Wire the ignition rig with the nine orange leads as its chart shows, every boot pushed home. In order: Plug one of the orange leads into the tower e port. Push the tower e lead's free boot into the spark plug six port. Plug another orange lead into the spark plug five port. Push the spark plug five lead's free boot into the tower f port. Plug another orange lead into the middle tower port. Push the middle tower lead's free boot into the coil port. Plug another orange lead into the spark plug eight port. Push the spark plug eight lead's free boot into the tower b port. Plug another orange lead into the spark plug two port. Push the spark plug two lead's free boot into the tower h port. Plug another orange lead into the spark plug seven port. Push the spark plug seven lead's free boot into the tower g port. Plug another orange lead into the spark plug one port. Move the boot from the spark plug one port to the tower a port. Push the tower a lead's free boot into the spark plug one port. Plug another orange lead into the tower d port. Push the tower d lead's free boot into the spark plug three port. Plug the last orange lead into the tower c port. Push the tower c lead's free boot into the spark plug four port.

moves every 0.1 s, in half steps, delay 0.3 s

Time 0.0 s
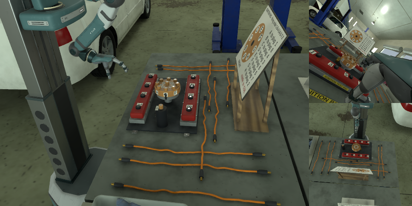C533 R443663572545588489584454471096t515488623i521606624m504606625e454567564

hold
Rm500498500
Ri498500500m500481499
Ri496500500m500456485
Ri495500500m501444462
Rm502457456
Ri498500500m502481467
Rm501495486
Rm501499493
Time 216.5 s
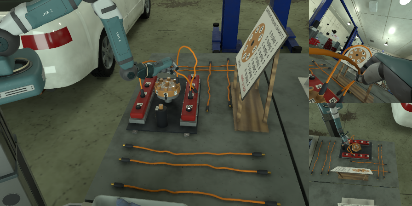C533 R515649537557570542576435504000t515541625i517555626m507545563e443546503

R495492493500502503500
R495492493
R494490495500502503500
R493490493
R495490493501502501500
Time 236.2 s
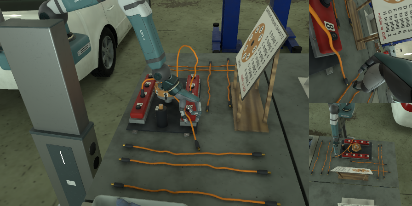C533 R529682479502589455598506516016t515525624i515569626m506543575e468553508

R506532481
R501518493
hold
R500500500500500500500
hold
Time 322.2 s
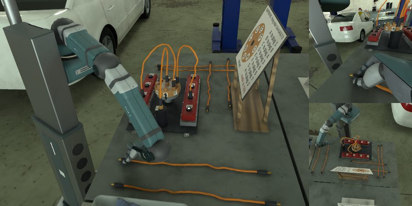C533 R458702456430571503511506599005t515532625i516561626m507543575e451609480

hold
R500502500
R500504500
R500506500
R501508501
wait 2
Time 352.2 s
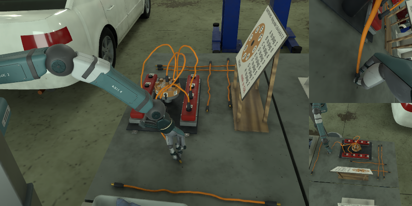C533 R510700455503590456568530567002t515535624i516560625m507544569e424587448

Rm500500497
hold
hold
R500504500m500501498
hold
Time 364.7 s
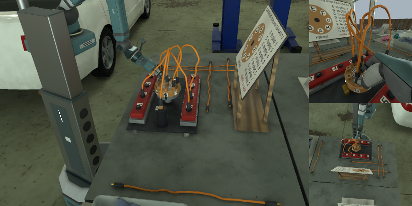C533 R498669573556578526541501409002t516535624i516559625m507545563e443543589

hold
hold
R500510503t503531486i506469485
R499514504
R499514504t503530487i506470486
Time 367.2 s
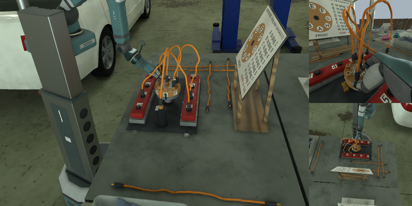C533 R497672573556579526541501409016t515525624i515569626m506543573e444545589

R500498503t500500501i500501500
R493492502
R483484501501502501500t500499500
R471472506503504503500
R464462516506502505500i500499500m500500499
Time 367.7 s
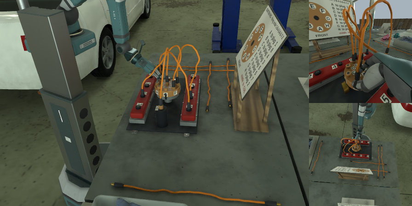C533 R497671573556579526541501409016t515525625i515569625m506544578e444544589

R464452537509498508500
R468446563512494514500m499500498
R481446587514486518500m500500498
R496450606512480519500m500500498
R510454617508472518500
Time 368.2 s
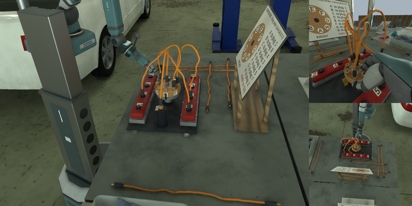C533 R489663578553580530540507409017t515524624i515569625m506544577e436535592

R524456623505468515500
R535462626502464513500
R546466625499462510500
R553472618497462506500
R555478609496466502500
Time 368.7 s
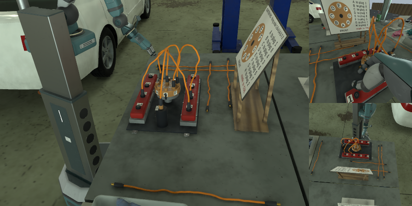C533 R490650609530584545559521422017t515524624i515568625m506544575e421520612

R549484595497472500500
R544488580497478500500
R536490562499482499500
R526494545499488499500
R514496526499492499500
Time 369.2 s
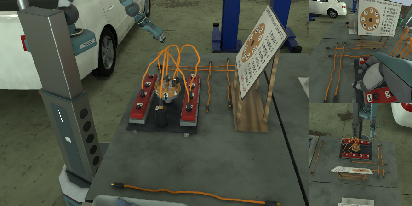C533 R502644633515586549577521440017t515524624i515568625m506544575e422520620

hold
hold
hold
B503500500
B511500500
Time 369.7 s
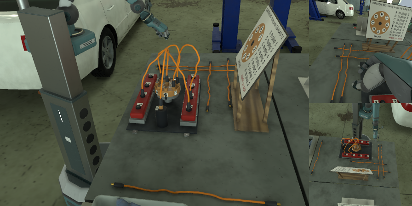C533 R505643639512587548581519444017t515524624i515568625m506544575e424521622

B523500500
B536500501
B547500501
R503502503 B555500501
B561500501
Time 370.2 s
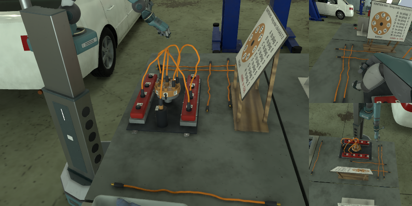C533 R510643645513586549581519444017t515524624i515568625m506544575e428521629

B566500501
B568500501
B567500501
B563500500
B558500500
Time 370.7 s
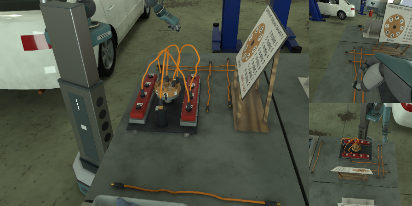C533 R528644673512587549581519444017t515524624i515568625m506544575e446521656

B550500500
B540500500
B528500500
B515500500
hold
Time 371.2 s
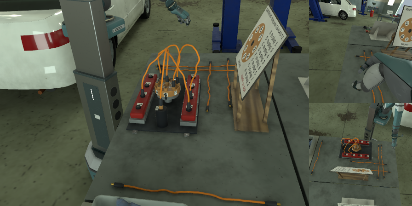C533 R544644697512587548581519444017t515524624i515568625m506544575e462521680

hold
hold
hold
hold
R496502486500502497500
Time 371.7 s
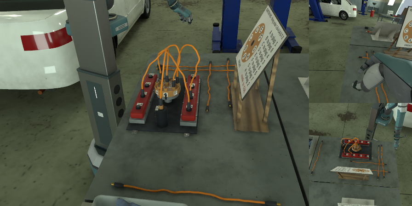C533 R545643699512587549581519445017t515524624i515568625m506544575e464521683

R494504468498504493500
R493508448495504490500
R494512432492504488500
R501518412487504488500
R512524397481502488500
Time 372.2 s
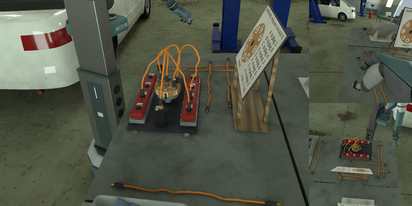C533 R545644695516587548580516443017t515524624i515568625m506544575e464521682

R527530387474496493500
R539536382469490499500
R548542381466488502500
R552548383466486505500
R553552384468484509500
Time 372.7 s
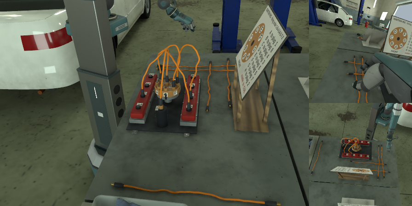C533 R548650671523591533581500442017t515524624i515568625m506544575e469525674

R553554384469484510500
R549556386472486510500
R545560384474486508500
R542562384474486508500
R539564385476488508500
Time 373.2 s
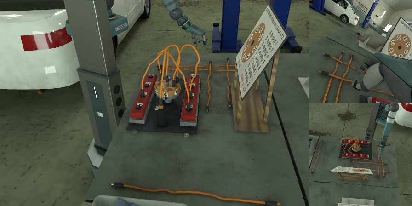C533 R563665638513599507589491456017t515524624i515568625m506544575e484541658

R535562383478490510500
R529562384478490510500
R523560381476490508500
R518558379476490508500
R510554375478490510500
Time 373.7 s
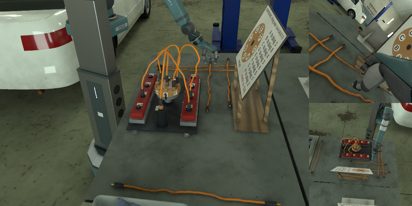C533 R572681608504599487594492468017t515524624i515568625m506544575e492562644

R500548374479490511500
R489536372479492511500
R478524372479492511500
R464510373479492511500
R453500379479494511500
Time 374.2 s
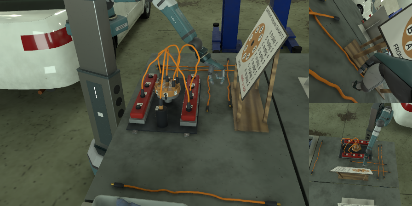C533 R574693579497596471597496476017t515524624i515568625m506544575e493581634

R446490390482496511500
R444486404485496511500
R448486421488498508500
R454492437490498508500
R465502458
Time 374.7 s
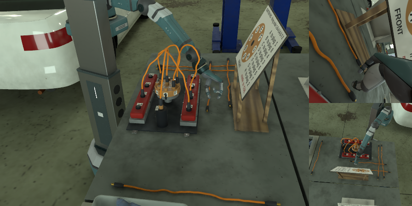C533 R563694548490589456598502482017t515524624i515568625m506544575e486594623

R477510474497500503500
R487510488
hold
hold
hold
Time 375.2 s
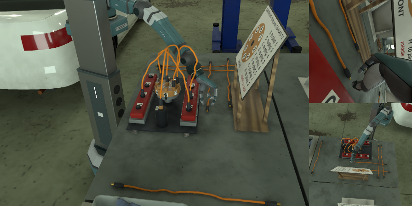C533 R554694536486586451598506482017t515524624i515568625m506544575e481597617

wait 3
R502504507503502500500
R504512514506504500500
R505524515506504500500
R505534512506502500500
R502532507
R502522504
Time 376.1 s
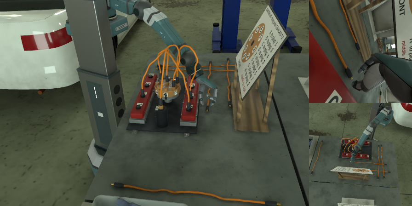C533 R554696537485587453598506481017t515524624i515568625m506544575e481599618

R501510501
hold
hold
hold
hold
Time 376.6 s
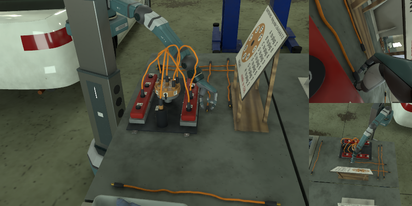C533 R554702539485588455598507480017t515524624i515568625m506544575e482605618

Rt500505500i500496500
hold
Rt500505500i500495500
Rt500504500i500495500
Rt500504500i500495500
Rt500504500i500495500
Rt500504500i500495500
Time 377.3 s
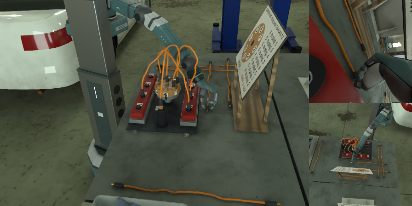C533 R554702539485588455598507480009t515530624i516563625m506544575e482605618

Rt500501500i500498500
Rt500501499i500498499m500500498
hold
Rm500499497
R497502500
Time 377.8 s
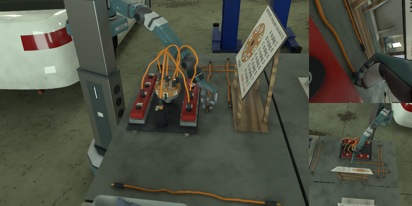C533 R554702539485588455598507481005t515532625i515560626m506544575e482605618

R499504501
R500506500
R500508500
hold
hold
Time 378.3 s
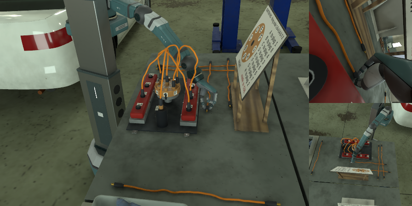C533 R554702539485588455598507480005t515532624i516560625m506543572e481605618

hold
Rt501509498i501492497m500500499
R499506501t503520494i504481493m500500498
R499508501t504530487i505471486m500500497
Rt505531486i506470485m500500497
R499510501i504469484m500500497
